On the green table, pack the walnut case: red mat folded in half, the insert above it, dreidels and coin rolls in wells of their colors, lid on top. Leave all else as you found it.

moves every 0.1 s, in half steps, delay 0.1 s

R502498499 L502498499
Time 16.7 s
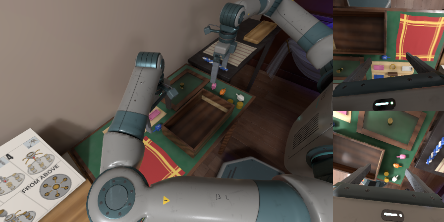C551 R553634413500600500557500582128e618577466 L480638352500600500444500417128e471582268

B500504498
B499513492
B499526483
B499539476
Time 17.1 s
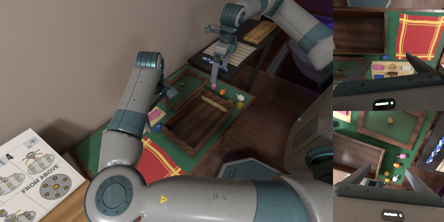C551 R554634412500600499558500582128e619577464 L480638352500600499442499418128e470582268

B499550470
B499558465
B499563461
B499565460
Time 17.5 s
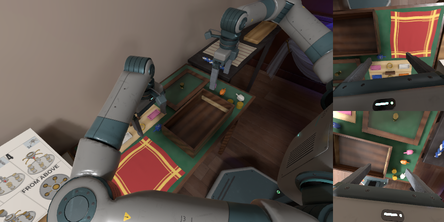C551 R551633399500600500565500576128e621577448 L472638346500600500435500424128e456582264

B499563461
B499558464
B499551469
B499541475
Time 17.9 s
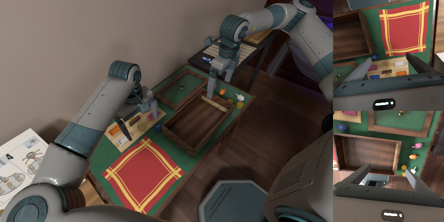C551 R547633385500600500573500568128e623577426 L463638342500600500427500432128e438582263

B500529482
B500516490
hold
hold
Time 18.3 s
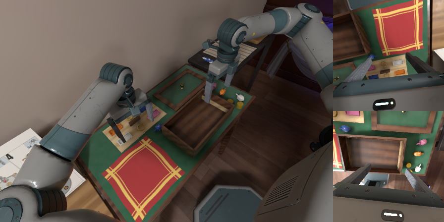C551 R545634380500600500576500565128e622577415 L458638340500600500424500435128e428582262

hold
hold
hold
hold
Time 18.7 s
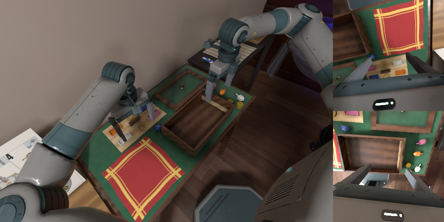C551 R546634381500600500576500565128e622577415 L459638341500600500424500435128e428582262

hold
hold
R486502487500504500460 L497502486500510500460
R468506472500512500460 L490504469500522500460
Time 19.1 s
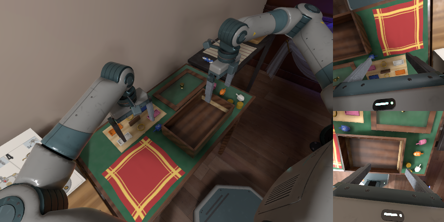C551 R546634380500600500576500565128e622577415 L459638341500600500424500435124e428582262

R441512451500524500460 L480510447500538500460
R420518435500536500460 L473514430500552500460
R404520423500550500464e377490484 L470516421500560500500
R398522419500562500500e370486476 L469518416500564500500
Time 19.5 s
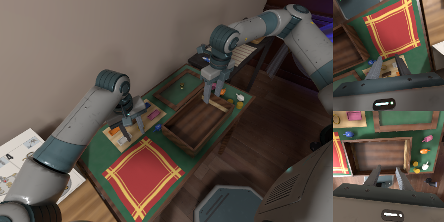C551 R536636373501600500584500554048e612577414 L456640333500600500412500453048e426584256

R396522416501570502500 L469518415500566500500
R396524416501576502500 L469518415500566500500
R396524416501578502500 L469518416500566500500
R396524416501578502500 L469520416500564500500
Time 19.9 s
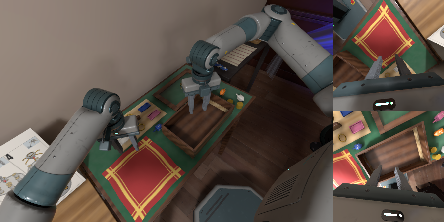C551 R519640360501600500598499518048e591574410 L450643319500600500401500488048e423587241

R396524416499578503500 L470522418498564501500
R397526418499578503500e384498439 L470526418498564501500
R398528419499580503500 L471530420498566501500
R398532419501578502500 L473536423500566500500
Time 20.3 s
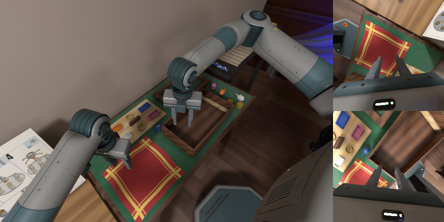C551 R502644347501600500597499474048e570574401 L445647306500600500403500523048e423591227

R402542422501572502500 L475544427500566500500e510520419
R408556425501564502500 L477552435500564500500e510520423
R420572435499550503500 L481562444500558500500
R434584447499538503500 L487568457500550500500
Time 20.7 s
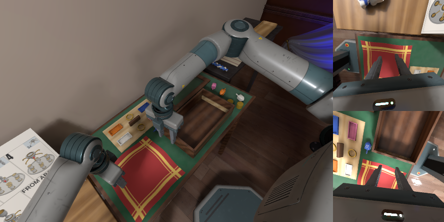C551 R486652334502600500579499439048e553575389 L441655294500600500418500557048e424594213

R456582467 L491562471500534500500
R476568481499512503500 L497550483
R492544493 L501530493
hold
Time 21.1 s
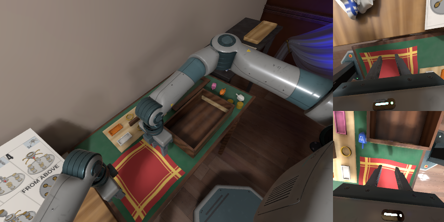C551 R478664329501600500570499429048e543583382 L439665290501600500430501571048e426598206

R502506499501500502500
hold
hold
hold
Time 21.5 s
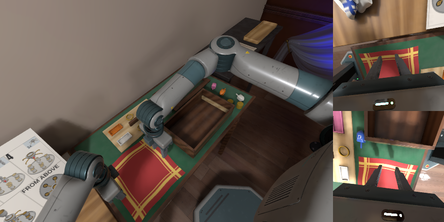C551 R478666328500600500570500429048e543585382 L439666290501600500430500571048e426599206

hold
hold
R504496500 L504496500
hold
R504496500
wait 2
R505512502 L504510500
R506526503 L505526502
R508542502 L505540502499502503500
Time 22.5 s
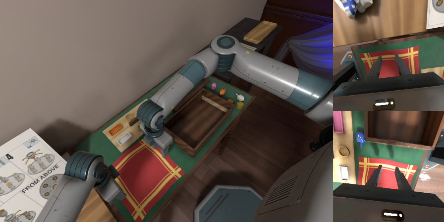C551 R479667329500600500570500429048e543585382 L439667290501600500430500571048e426599206

R506548503 L505548504
R505548502 L502548503
R504542503 L503544501
R504530500 L503528501
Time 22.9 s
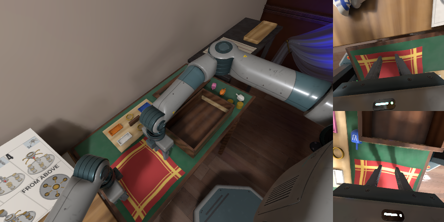C551 R479674329501600500570500429048e543589382 L439674290500600500430500572048e426602207

L503514501
hold
hold
hold
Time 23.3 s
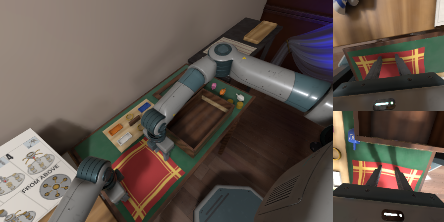C551 R479677329500600500570500429048e543592382 L439677290499600500430500572048e426603207

R502502499500500500490 L503502501500500500490
R502502499500500500490 L503502501500500500490
R503502501500500500490 L502502499500500500490
R503502501498500501490 L502502499500500500490
R503502501498500501490 L502502499502500499490
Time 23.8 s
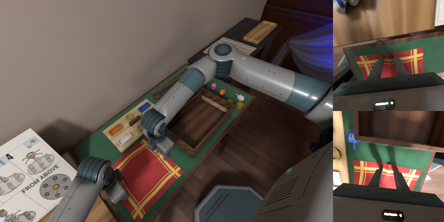C551 R479677329500600500570500429033e543592382 L439677290499600500430500572037e426604207

R503502501500500500490 L502502499500500500490
R502502499500500500490 L502502499500500500490
R502502499500500500490 L502502499500500500490
R502502499500500500493 L502502499500500500491
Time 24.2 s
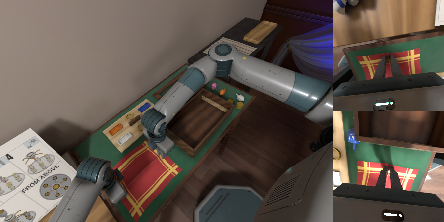C551 R479677329500600500570500429014e543592383 L439677290500600500430500572018e426604207

R503502501500500500494 L502502499500500500495
L502502499500500500495
hold
hold
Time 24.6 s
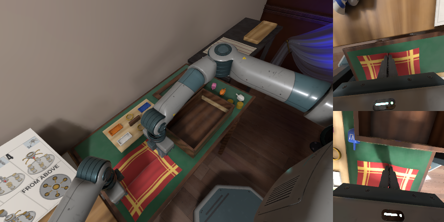C551 R479677329500600500570500429003e543592382 L439677290500600500430500572003e426604207

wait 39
R504476500 L504476500
R504448500 L504446500
R504406500 L503406501e497462499
R504378500 L504378500e497452502
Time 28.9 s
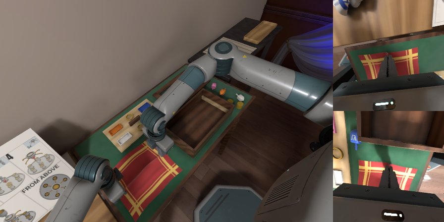C551 R479673329500600500570500429003e543590383 L439673290500600500430500572003e426603207

R503360498e506448499 L503360498501500502500e498446505
R504354500e511412491 L503354498e499446510
R504354500 L504352500
R507352505 L508352502
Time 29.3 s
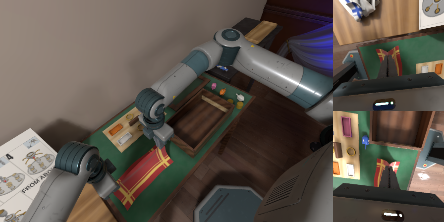C551 R480651329500600500570500429003e545580383 L439651290499600501430499572003e425595207

R526360513 L527360512
R548374528 L549374526
R578408546500498500500 L578406546
R603442562 L603440562e494452604
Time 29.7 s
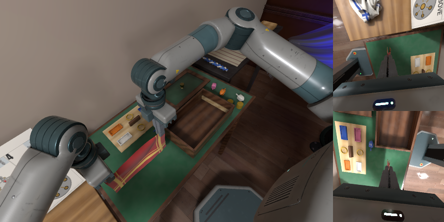C551 R484629332500600500570500429003e550564383 L444629293499600501430499572003e425586212

R619470571 L619472571e497456614
R625486577 L626488574e501462621
R627494576 L629496575499498498500
R627498576 L630498574
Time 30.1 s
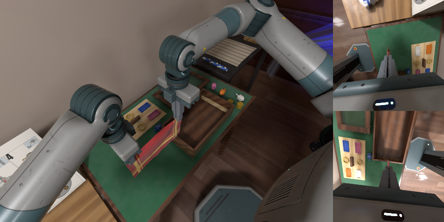C551 R502624343499600500571501429003e566560394 L462624304499600500430499572003e424578229

R628500578e629512563 L630498574
R630500577499498498500e634514556 L630498574
R630500577e640516550 L630498574
R630500577e642520542 L631498576
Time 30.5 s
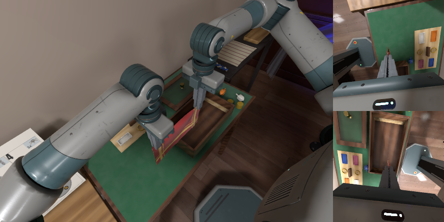C551 R522624356499600500571500430003e587562405 L482624316499600500430500571003e427573251

R628500578 L629498575502498499500
R627500576 L629500575
R624508575501500497500 L625508572
R617522570 L619522569
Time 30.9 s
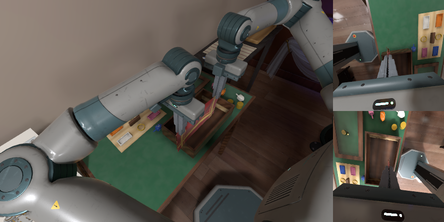C551 R542624368499600499571500430003e612565411 L503624329499600500429499570003e436568275

R592552554e611552510 L594554553
R564580537e577556507 L564580537
R535588517 L533590518
R515578506 L513580507
